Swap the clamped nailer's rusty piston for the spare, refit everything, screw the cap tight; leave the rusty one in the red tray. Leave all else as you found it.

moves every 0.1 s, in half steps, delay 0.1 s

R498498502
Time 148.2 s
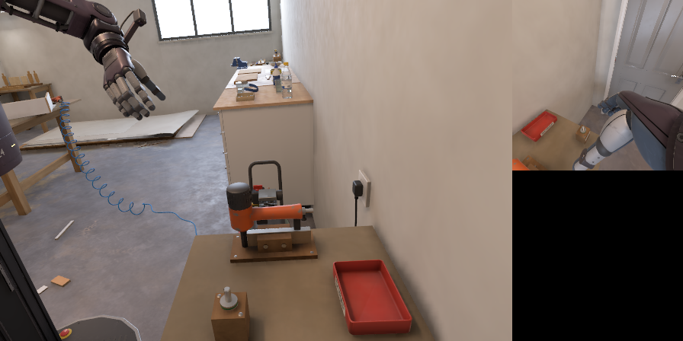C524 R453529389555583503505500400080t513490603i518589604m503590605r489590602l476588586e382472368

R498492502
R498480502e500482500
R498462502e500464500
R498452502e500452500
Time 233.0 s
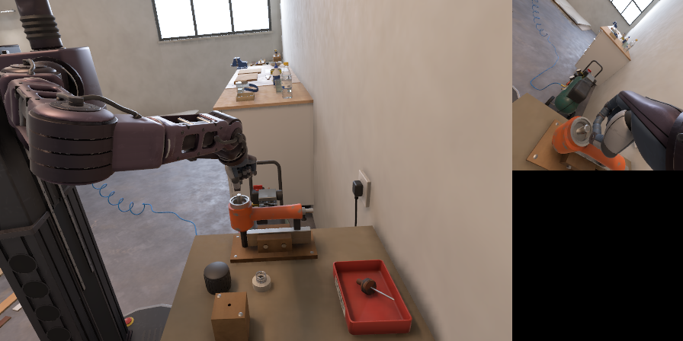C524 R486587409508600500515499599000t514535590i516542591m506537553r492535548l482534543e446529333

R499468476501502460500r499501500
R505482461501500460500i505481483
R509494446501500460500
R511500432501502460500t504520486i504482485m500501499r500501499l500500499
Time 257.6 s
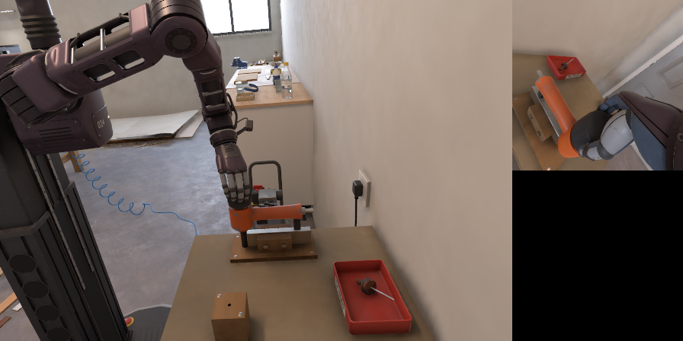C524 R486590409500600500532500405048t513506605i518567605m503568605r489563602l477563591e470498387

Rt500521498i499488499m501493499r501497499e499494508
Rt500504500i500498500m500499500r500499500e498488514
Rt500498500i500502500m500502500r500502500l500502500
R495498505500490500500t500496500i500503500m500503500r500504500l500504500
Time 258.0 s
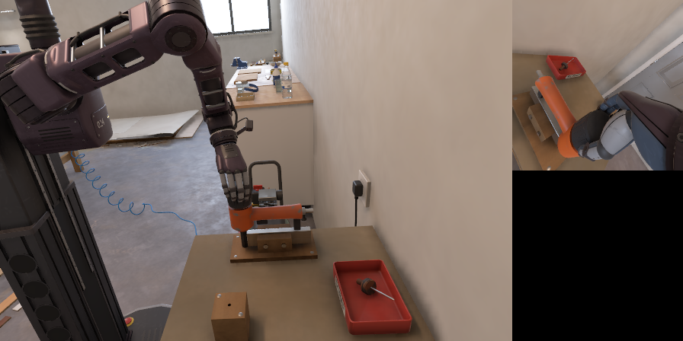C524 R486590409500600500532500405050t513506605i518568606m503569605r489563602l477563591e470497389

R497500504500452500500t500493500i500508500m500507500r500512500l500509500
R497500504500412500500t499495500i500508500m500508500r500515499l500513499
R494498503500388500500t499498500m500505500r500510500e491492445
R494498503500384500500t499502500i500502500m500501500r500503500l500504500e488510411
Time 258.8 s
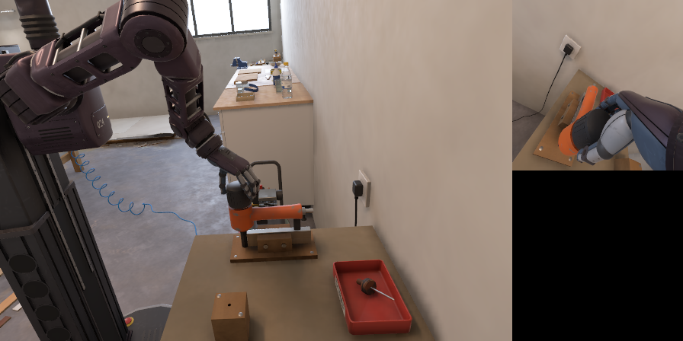C524 R484590410499600500599501486063t513501605i518577606m503577605r489577602l477577591e466498366

R496498501500386498500
R498500498500392500500
R498498500502414500500
R500498500502438500500
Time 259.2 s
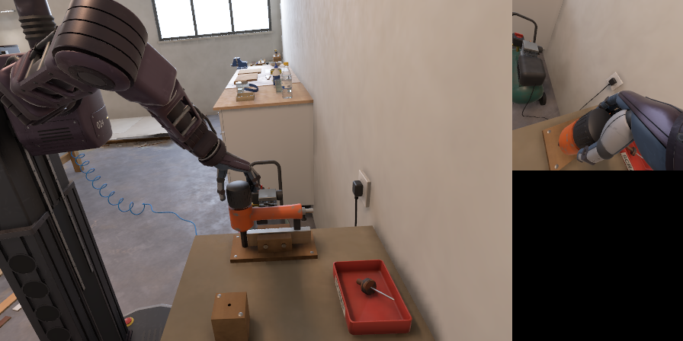C524 R483591410499600499580501560062t512501605i518577606m503577605r489577602l477578591e455504345

R500498500502452500500
R500498500500456500500
R500498500500456500500
R500500500500456500500
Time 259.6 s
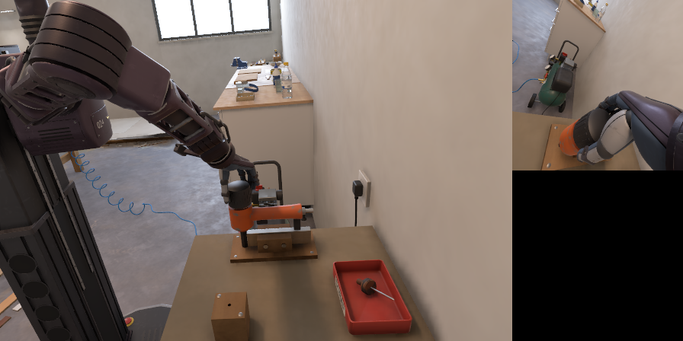C524 R483590409500600500552501586062t512501605i518577606m503577605r489577602l477578591e452505341

R500500502500458500500e499520492
R498500502500458498500
R496500501500458500500e491560477
R496500501500458500500
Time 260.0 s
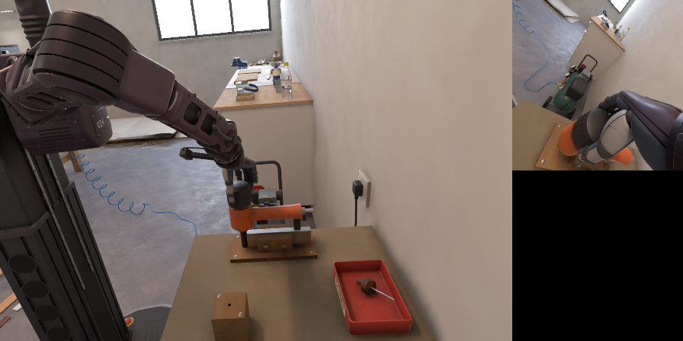C524 R484590409500600499525501597062t512501605i518577606m503577605r489577602l477578591e452509340

R498500500500454500500e499550492
R498500500500430500500
R498500498500402500500
R500498500502386500500e550522556
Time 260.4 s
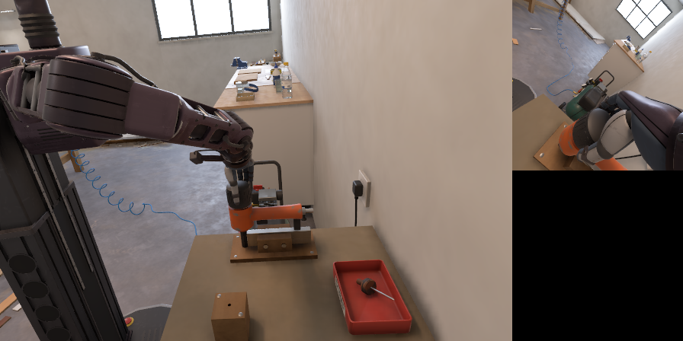C524 R483590409500600499490501599062t512501605i518577606m503577605r489577602l477578591e452519339

R500498500500382500500
R502498500500382500500e557496581
R500500500500384500500
R500500502500382498500
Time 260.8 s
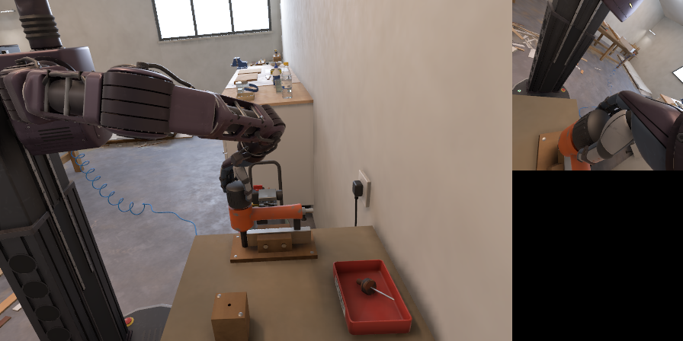C524 R484590408500600501422499563062t512501605i518577606m503577605r489577602l477578591e462522352

R500500500498384498500e546408631
R504496499497384496500e533394641
R506496497497384496500e516422623
R504498497498382498500e506456590
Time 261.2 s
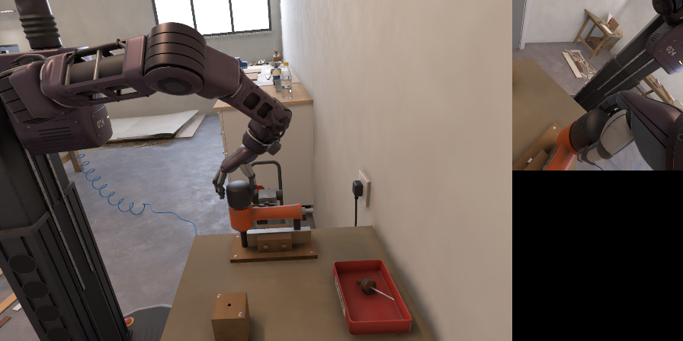C524 R484590409500600501401500488062t512501605i518577606m503577605r489577602l477578591e471509375

R502498498498390498500e500468563
R502498500498428500500
R498498502500470500500
hold
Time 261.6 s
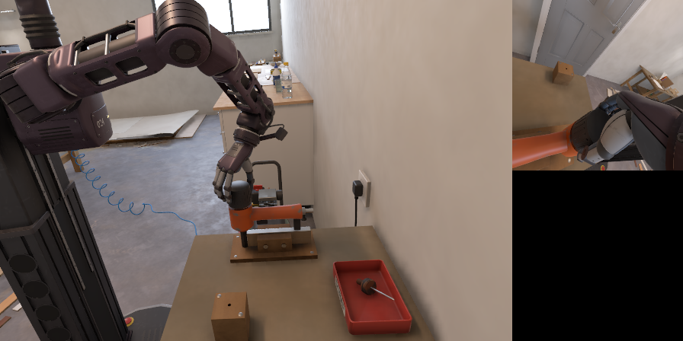C524 R485590409500600500432500426062t512501605i518577606m503577605r489577602l477578591e472502389

hold
Rt500504500i500497500m500495500r500496500l500496501
Rl500495501
Ri500497500m500495500r500496500
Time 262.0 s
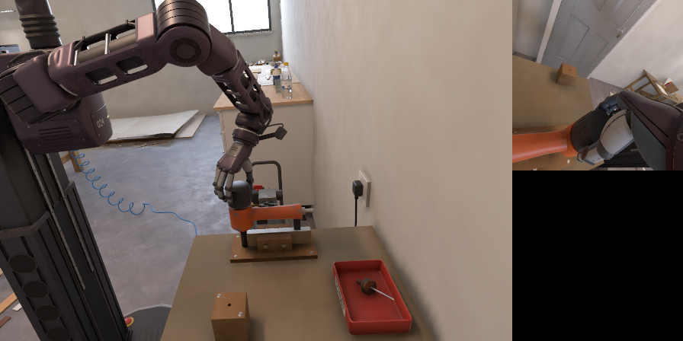C524 R485590408500600501434500425061t512502605i518576606m503576605r489576602l477577591e472502389

Rt500504500i500497500m500495500r500495500l500495500
Rt500504500i500496500m500495500r500495500l500495500
Rm500498500r500495500l500495500
Rt500499500i500496500m501500500r500495500l500495500
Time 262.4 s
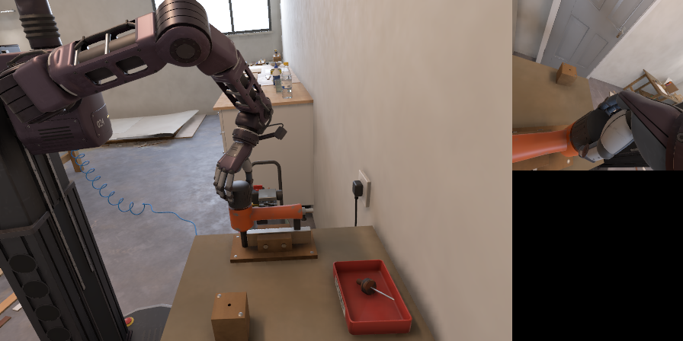C524 R485590408500600500434500425053t513506605i518572606m503571606r489570602l477570592e472502389

Ri500496500r500495500l500495500
Rt500501500i500500499m500499500r500498500l500499500
Rt501514499i500494499m500496499l500502500
Rt502527496i499488498m500492498
Rt502534493i499483498m500490498
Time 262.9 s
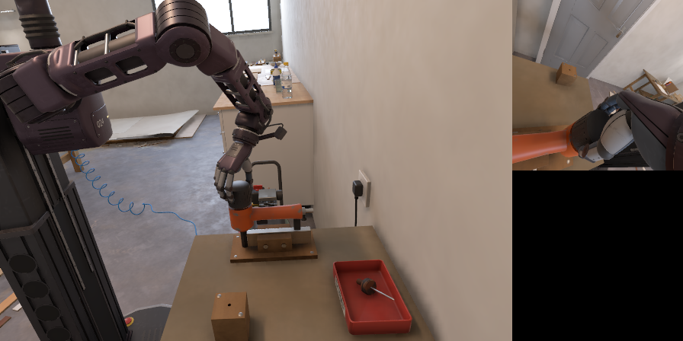C524 R485590408500600501434500425050t513507605i518569605m503570605r489565602l477566592e472502388

R498498500498502500500i499483498m500490498
R498500500498516500500t502534492i499480497m500486498r500496500l500497500
R496500501500536498500r501494499
R494500501500566498500e501512474
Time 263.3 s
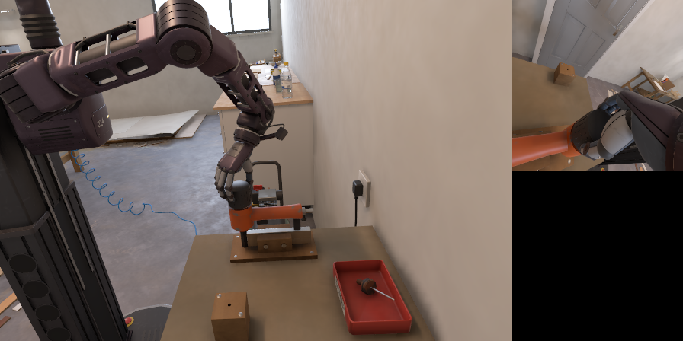C524 R485590408500600500429499429048t512509605i518569605m503570605r489565603l477566592e472502388

R494500501500594500500m501487497
R496500501500608500500e494532424
R496500501500612500500e487540403
R494500501500612500500e478542394
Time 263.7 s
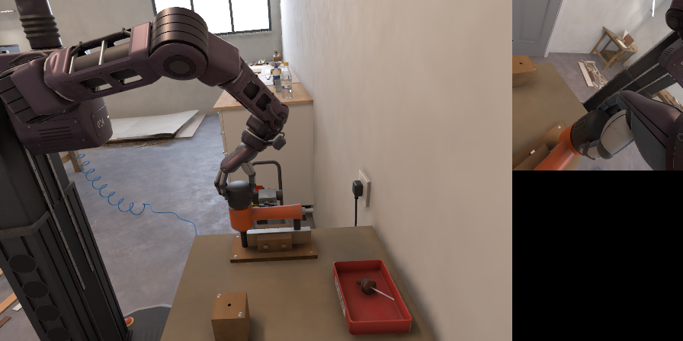C524 R484590408500600500401500486048t513508605i518568605m503569605r490564602l477564592e471506379

R494502503500614500500e467544389
R496502503500614500500e455548385
R496500503500612500500e445552388
R496500503500614498500
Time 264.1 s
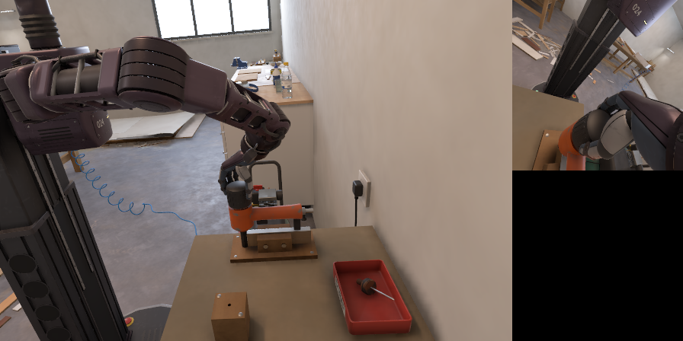C524 R484590409500600499420500560048t513508605i518568605m503570605r490564602l477564592e466515358

R498500502500614498500
R498500502502612498500
R498502502502606498500
R500500502500588498500
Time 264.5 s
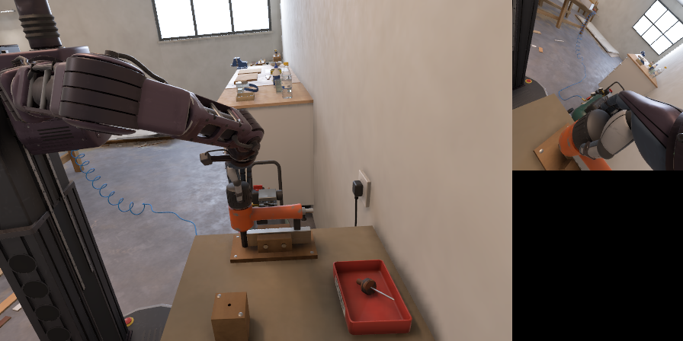C524 R483591409500600499485500599048t513509605i518569605m503570605r490565602l477564592e455518341

R500500502500566500500
R500500502500554500500e496464503
R498500502500550498500t500534491r500496499e494480497
R494502503500552500500e483524480
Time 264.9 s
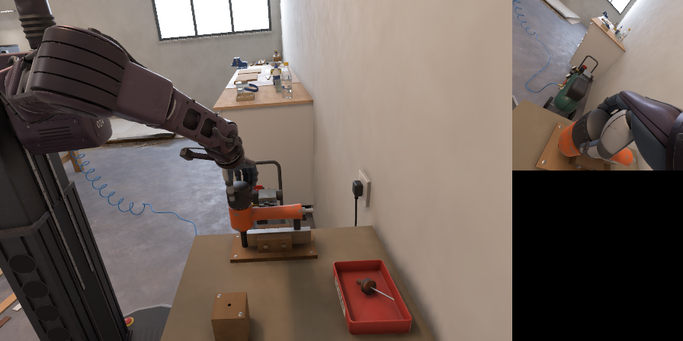C524 R484591410499600500532500595048t514509605i518569605m503570605r490565602l477564592e451511339

R496502503500564500500e473566465
R500502502498576498500
R502500502497590496500
R502500502498602498500t503533491m501486497
